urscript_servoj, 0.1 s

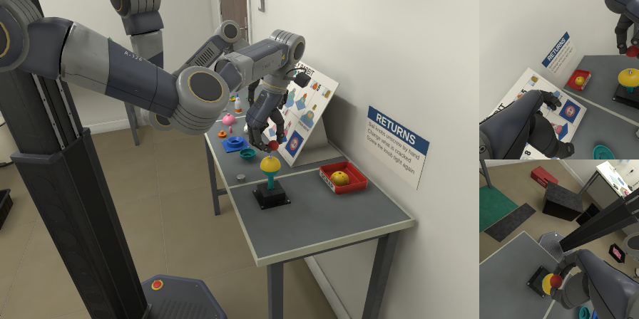R joints -24 63 -57 46 58 -109 -150, 428 120 193, 26 17 -95, -80 -52 -31, 19, tips 15 30 124, 23 65 125, 7 63 125, -10 43 56, -22 42 51. L joints -35 10 80 118 18 -94 -43, 380 346 206, 0 -1 -100, -100 2 0, 74, tips 15 -2 124, 24 -91 125, 7 -91 125, -10 -40 66, -21 -39 59. Torso joints 725. Base. Camera 525 -624 613, -21 82 -53, 98 20 -7
servoj([-0.4275, 1.1068, -1.0026, 0.8054, 1.0191, -1.8955, -2.6110]) # right
rq_move(204) # right
set_thumb([0.015, 0.030, 0.124]) # right
set_index([0.023, 0.065, 0.125]) # right
set_middle([0.007, 0.063, 0.125]) # right
set_ring([-0.010, 0.043, 0.056]) # right
set_little([-0.022, 0.042, 0.051]) # right
servoj([-0.6117, 0.1677, 1.4033, 2.0621, 0.3105, -1.6365, -0.7490]) # left
rq_move(59) # left
set_thumb([0.015, -0.002, 0.124]) # left
set_index([0.024, -0.091, 0.125]) # left
set_middle([0.007, -0.091, 0.125]) # left
set_ring([-0.010, -0.040, 0.066]) # left
set_little([-0.021, -0.039, 0.059]) # left
set_torso([0.725])
set_base([0.000, 0.000, 0.0000])

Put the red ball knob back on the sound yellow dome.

servoj([-0.4810, 1.1074, -1.0079, 0.7688, 1.0164, -1.8709, -2.6222]) # right
rq_move(244) # right
set_thumb([0.018, 0.049, 0.117]) # right
set_index([0.021, 0.053, 0.121]) # right
set_middle([0.006, 0.056, 0.122]) # right
servoj([-0.4730, 0.2501, 1.3674, 2.0407, 0.2488, -1.6637, -0.8272]) # left
rq_move(58) # left
set_index([0.024, -0.092, 0.125]) # left
